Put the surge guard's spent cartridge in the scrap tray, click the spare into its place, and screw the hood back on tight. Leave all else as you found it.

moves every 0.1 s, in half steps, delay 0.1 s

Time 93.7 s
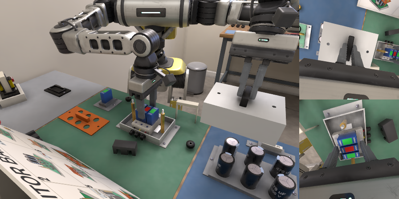C533 R497587365500600500448500415057e434535398 L552553332478591464415500553013e617524398

hold
R500502500
R500500500500500500460
R500500500500500500460
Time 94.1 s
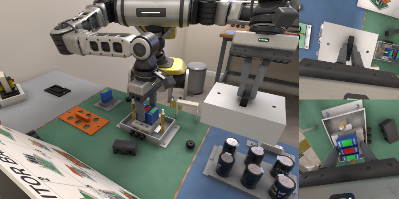C533 R497589365500600500448500415057e433536398 L552553332478591464415500553013e617524398

R500500500500500500460
R500500500500500500490
R500498500500500500490
R500486500500500500490
R500472500
R500456500
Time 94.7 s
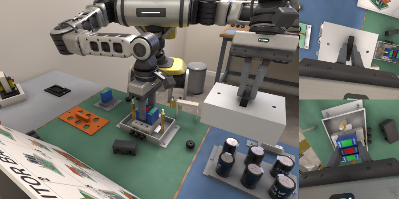C533 R497589365500600500448500415044e433536398 L552554332478591464415500553013e617524398

R500434500
R500414500496500500500
R496418500496496500500
R482410493488490503500
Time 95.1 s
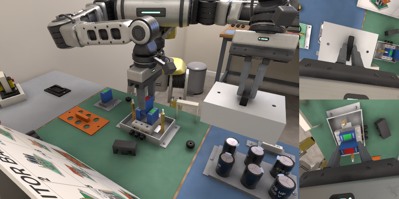C533 R497577365500600499448499415044e433530398 L552553333478590464415500553013e617524398

R461412488480486503500e464440510
R433436481478484503500e439448521
R409466474478484505500e421472531
R397488471480484505500e420488538
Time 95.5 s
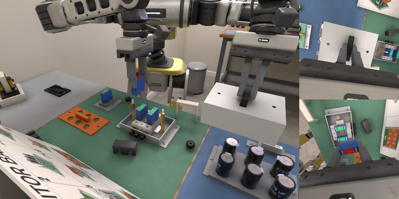C533 R489559362499599486456487411044e425518400 L552553332478590464415500553013e617524398

R397498471482484505500e420502544
R397498473484486505500
R395500473486486505500
R395502473488486505500
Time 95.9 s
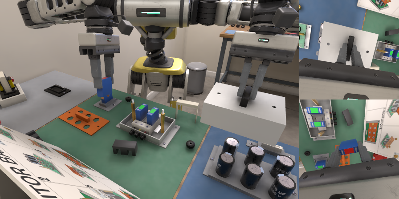C533 R466557355498596472467473409044e408518409 L552553332478591464415500553013e617524398

R395502475488486507500
R395500475490486506500e452518548
R397502475494484504500
R397504475496484504500
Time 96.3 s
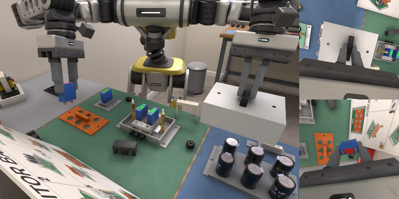C533 R443558350498593464479465409044e395521420 L552553332478590464415500553013e617524398

R397504477496484504500
R395504477498484504500
R395506477500484504500
R397506477502484504500
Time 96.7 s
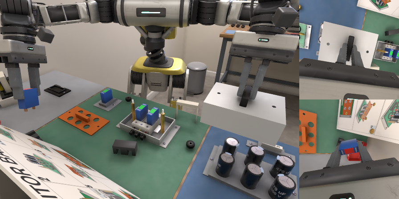C533 R420559344500593462491462408044e389523428 L552553332478591464415500553013e617524398

R399506478502482504500
R401506478502482504500
R407506480504484504500
R427504483504488504500
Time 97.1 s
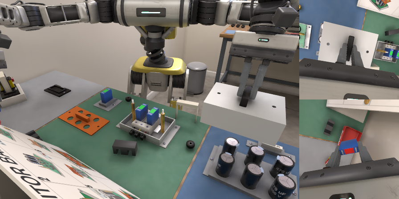C533 R397560339503593464503464407044e388523429 L552553332478591464415500553013e617524398

R451502488502490502500
R476500495
hold
R500500500
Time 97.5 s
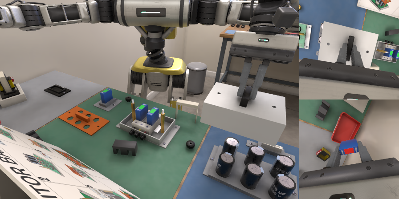C533 R386561337504594466511466407044e391523426 L552553332478591464415500553013e617524398

hold
R500504498
R502518492
R505538484
R509560476
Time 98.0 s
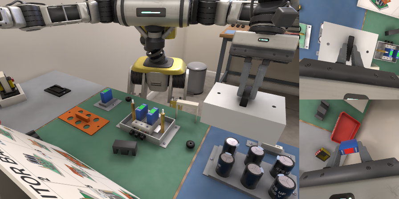C533 R386563336504594466511466407044e391523425 L552553332478591464415500553013e617524398

R509576470
R507586474
R505584482
R502566492
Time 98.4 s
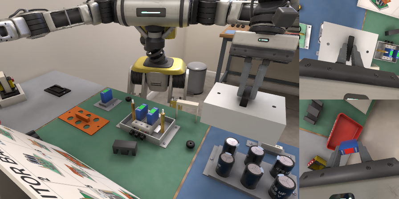C533 R388578330504594466511466407044e396529420 L552553332478591464415500553013e617524398

R502548498
R500530502
R500520502
R500512500
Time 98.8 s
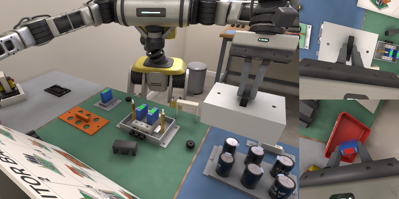C533 R388590329504594466511466407044e398535419 L552553332478591464415500553013e617524398

R500510500500500500510
hold
hold
hold
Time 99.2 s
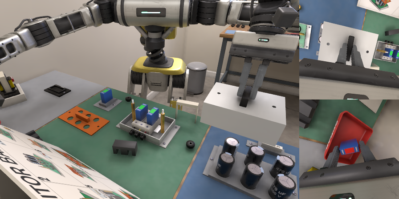C533 R388592329504594466511466407054e398535419 L552553332478591464415500553013e617524398

hold
hold
R500478504
R498452508500502500500
R499426512500506500500
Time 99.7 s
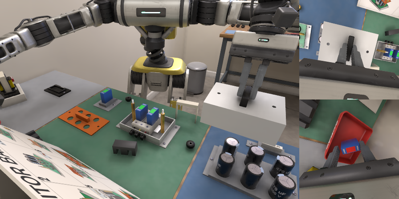C533 R388589330504594466511466407054e396533420 L552553332478591464415500553013e617524398

R501412518498510502500
R513410531498514502500
R528422545498518502500
R549448556498518502500
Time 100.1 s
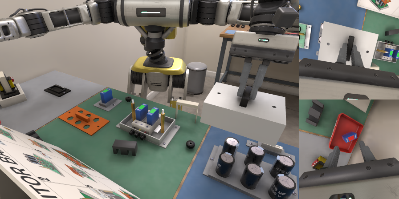C533 R389573334500594465504465406054e391528425 L552553332478591464415500553013e617524398

R563476565498516500500
R571492571498516500500
R573500573500516498500
R575502573504516498500e485494531
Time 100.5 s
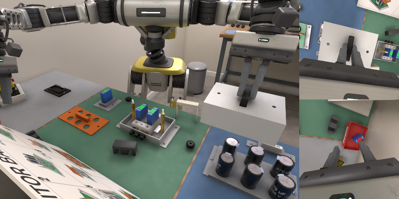C533 R401565348495593463493463407054e384525436 L552553332478591464415500553013e617524398

R575502573506516496500e489492523
R575502575506514496500
R575504575508514496500
R575504573512516493500
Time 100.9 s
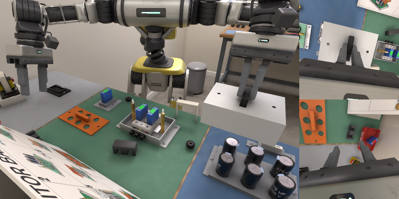C533 R420565366492594467480466408054e382524442 L552553332478591464415500553013e617524397

R577504575514516491500
R577506575514516491500 L500500500
R577506577516516491500
R577508577520518491500
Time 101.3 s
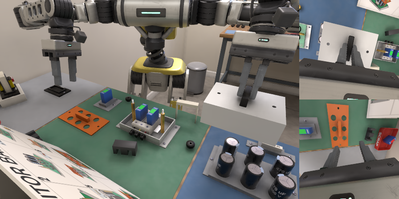C533 R434566380493596475468474409054e383524439 L552553332478591464415500553013e617524397

R575510575522518491508
R569524569522518491500e520504463
R559538559522518491500
R538540538518514493500
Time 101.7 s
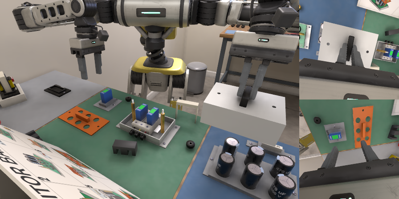C533 R450569396497599490455489411062e387525432 L552553332478591464415500553013e617524398

R517534517512508495500
R504522506508506498500
R500510500
hold
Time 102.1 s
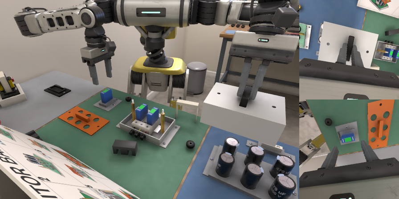C533 R455576402499600500448500415062e389529429 L552553332478591464415500553013e617524398

hold
R500500500
hold
R500504500500500498496
R502522502
R502540504
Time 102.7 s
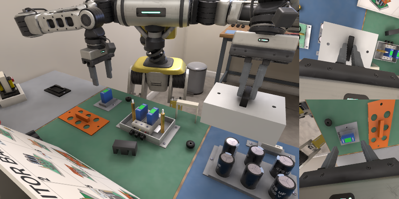C533 R455577402500600500448500415060e389529429 L552553332478591464415500553013e617524398

R502552504
R502556502
R502548500
R502534500
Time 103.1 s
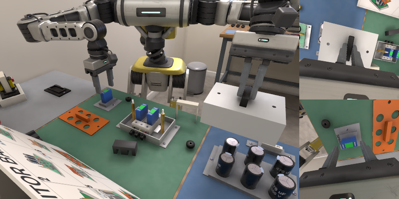C533 R455587402500600500448500415058e389534430 L552553332478591464415500553013e617524398

R500520500
R500510500
hold
hold
